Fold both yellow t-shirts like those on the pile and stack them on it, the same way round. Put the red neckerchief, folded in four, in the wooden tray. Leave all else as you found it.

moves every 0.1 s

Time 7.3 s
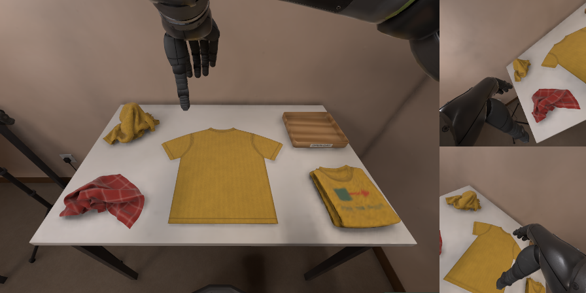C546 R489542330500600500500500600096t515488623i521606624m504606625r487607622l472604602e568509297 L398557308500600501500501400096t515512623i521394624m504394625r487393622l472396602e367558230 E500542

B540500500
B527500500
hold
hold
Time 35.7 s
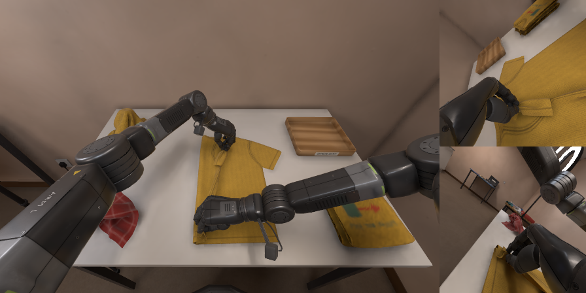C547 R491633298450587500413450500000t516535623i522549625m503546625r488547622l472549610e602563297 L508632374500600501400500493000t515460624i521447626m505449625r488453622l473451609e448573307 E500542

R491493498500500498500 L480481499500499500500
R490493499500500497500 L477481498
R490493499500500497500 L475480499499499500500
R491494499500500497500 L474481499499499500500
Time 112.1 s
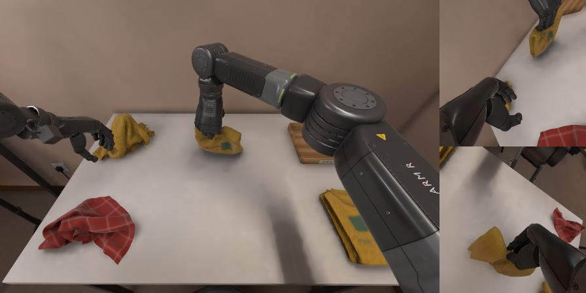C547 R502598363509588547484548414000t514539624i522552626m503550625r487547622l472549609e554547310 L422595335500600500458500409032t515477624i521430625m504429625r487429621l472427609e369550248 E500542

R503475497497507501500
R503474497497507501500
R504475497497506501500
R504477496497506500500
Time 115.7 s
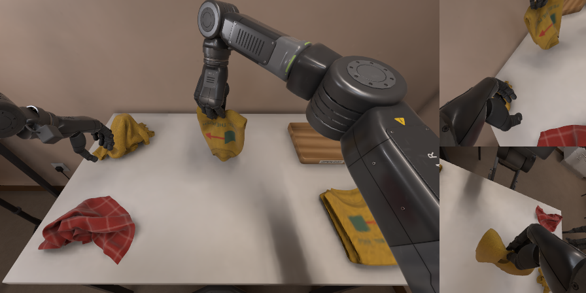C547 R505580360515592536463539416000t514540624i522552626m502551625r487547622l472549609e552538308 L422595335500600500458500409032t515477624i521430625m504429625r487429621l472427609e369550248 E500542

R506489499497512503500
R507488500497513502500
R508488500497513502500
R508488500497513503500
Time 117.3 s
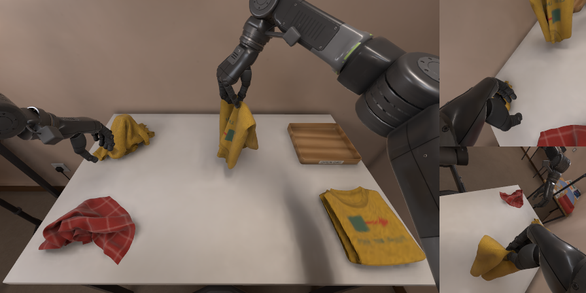C546 R517571360515598511409518462000t513540624i522552626m502551625r487547622l472549609e572536308 L422596335500600500458500409032t515477624i521430625m504429625r487429621l472427609e369550248 E500542

R510497500500514505500
R510497500500514505500
R510497499500513504500
R510498499499513504500
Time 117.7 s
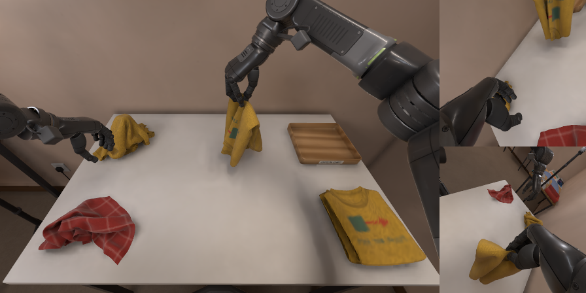C547 R520570361511599508403512480000t513541624i522552626m502551625r487547622l472549609e581537306 L421596335500600500458500409032t515477624i521430625m504429625r487429621l472427609e369550248 E500542

R510498499500513504500
R510498499500514505500
R510497499500514505500
R510498499499513504500
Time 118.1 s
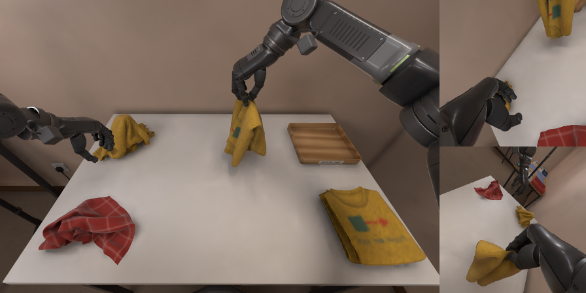C546 R523570361506600505400506499000t513541624i522552626m502552625r487547622l472549609e590539303 L421596336500600500458500409032t515477624i521430625m504429625r487429621l472427609e369550248 E500542

R511498499500513504500
R511498499500513504500
R511498499500514505500
R511498499499514504500
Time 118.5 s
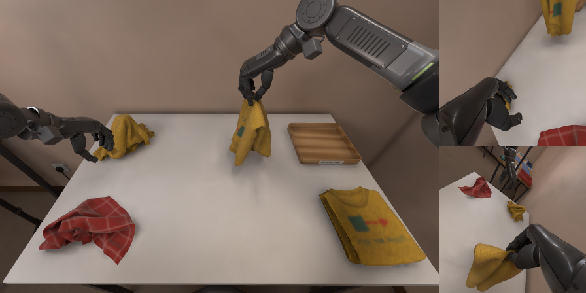C546 R527570361501600504402500518000t513541624i522552626m502552626r487547622l472549609e597540300 L421596336500600500458500409032t515477624i521430625m504429625r487429621l472427609e369550248 E500542

R511498499500514504500
R511498499500513504500
R511499498500513505500
R511499499500513504500
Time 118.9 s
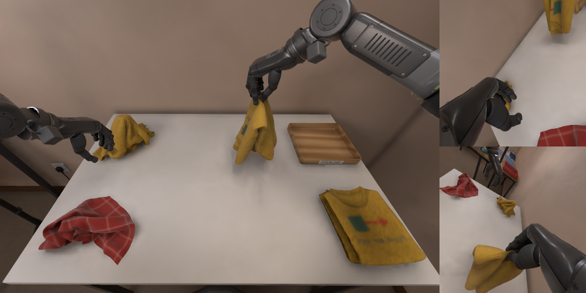C546 R530570361497600504406496534000t513541624i522552626m502552626r487547622l472549609e604541296 L421596336500600500458500409032t515477624i521430625m504429625r487429621l472427609e369550248 E500542

R510499499500512504500
R509499499500511503500
R508499498500508503500
R506498499500506502500
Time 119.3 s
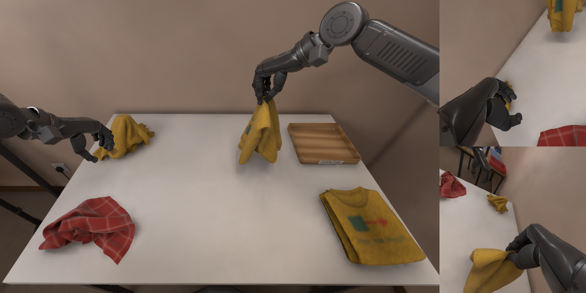C546 R533570361493600505412492547000t512541624i522552626m502552626r487547622l472549609e609542293 L421596336500600500458500409032t515477624i521430625m504429625r487429621l472427609e369550248 E500542

hold
hold
hold
hold
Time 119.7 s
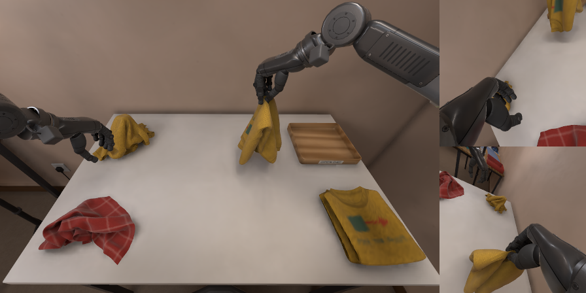C546 R534570361492600505414491550000t512541624i522552626m502552626r487547622l472549609e610542292 L421596336500600500458500409032t515477624i521430625m504429625r487429621l472427609e369550248 E500542

hold
B496499493
B488498479
B477497461
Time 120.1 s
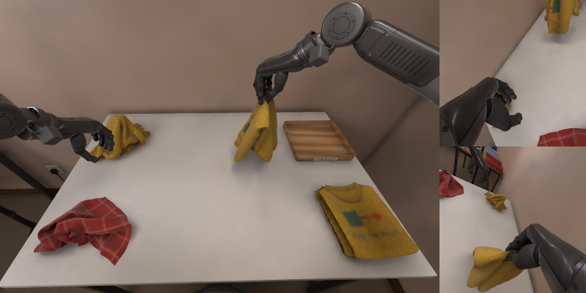C547 R534570360493600504414492550000t512541624i522552626m502552626r487547622l472549609e609542293 L422596335500600500458500409032t515477624i521430625m504429625r487429621l472427609e368550245 E500542

R503497495 B468496446
B461496435
B458496430
B459496432
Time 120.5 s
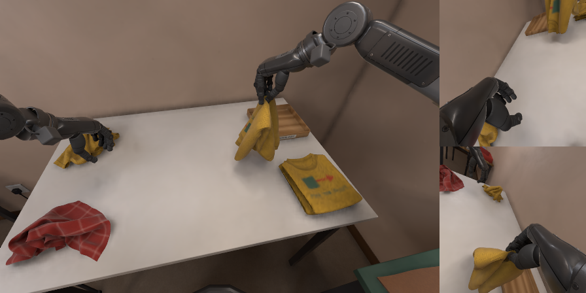C546 R534569360492600505414491550000t512541624i522552626m502552626r487547622l472549609e608542297 L421595335500600501458501409032t515477624i521430625m504429625r487429621l472427609e367550247 E500542

B463496437
Rm503487493 B469496448
B479497463
B489499482
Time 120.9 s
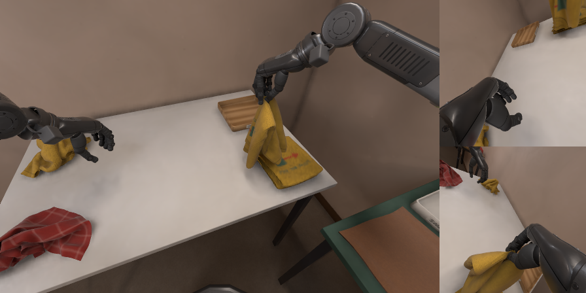C546 R534569361492600505414491550000t513541624i523551626m506553626r487547622l472549609e609542295 L421595336500600501458500409032t515477624i521430625m504429625r487429621l472427609e368550249 E500542

hold
hold
hold
hold
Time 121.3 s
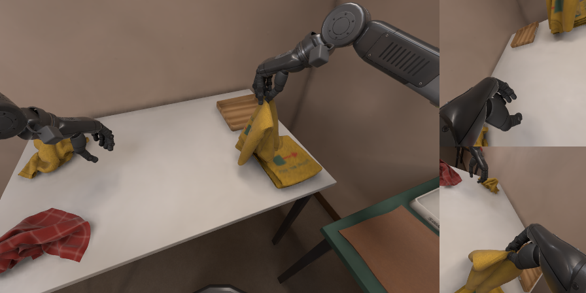C547 R534570361492600504414491550000t513541624i523551626m506553626r487547622l472549609e610542292 L421596336500600500458500409032t515477624i521430625m504429625r487429621l472427609e369550247 E500542

hold
hold
hold
hold
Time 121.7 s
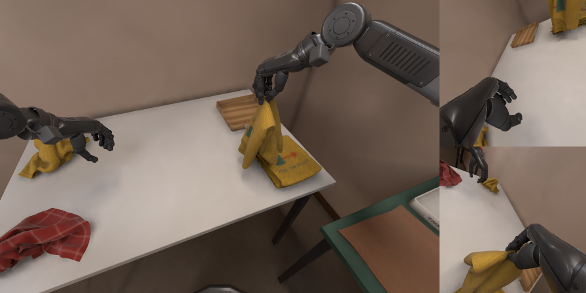C546 R534569361492600505414491550000t513541624i523551626m506553626r487547622l472549609e610542292 L421596336500600500458500409032t515477624i521430625m504429625r487429621l472427609e368550248 E500542

hold
hold
hold
hold
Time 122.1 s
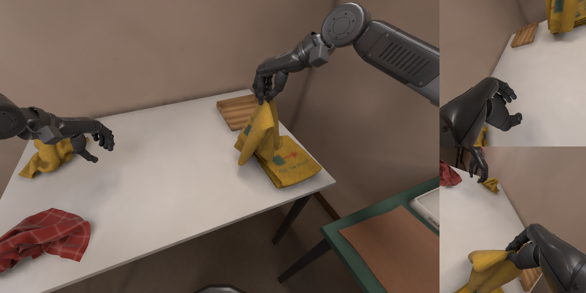C546 R534570361492600505414491550000t513541624i523551626m506553626r487547622l472549609e610542292 L421596336500600500458500409032t515477624i521430625m504429625r487429621l472427609e369550248 E500542

hold
hold
hold
hold
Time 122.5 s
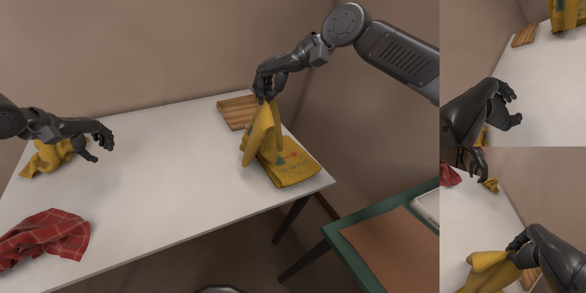C546 R534570361492600505414491550000t513541624i523551626m506553626r487547622l472549609e610542292 L421596336500600500458500409032t515477624i521430625m504429625r487429621l472427609e369550248 E500542

hold
R497499500500501500500
R492499502501503501500
R485499505501506501500
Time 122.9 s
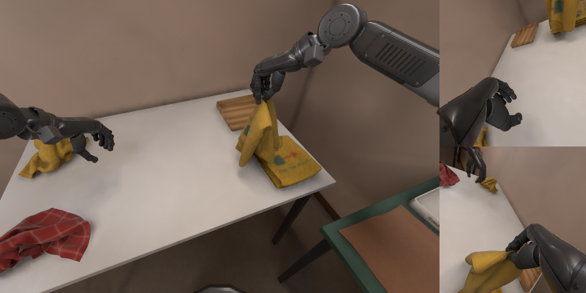C546 R532570362492600505415490552000t513541624i523551626m506553626r487547622l472549609e609542293 L421596336500600500458500409032t515477624i521430625m504429625r487429621l472427609e369550248 E500542

R480499507501507501500
R476500509501509501500
R473501510502510502500
R471501510502511502500
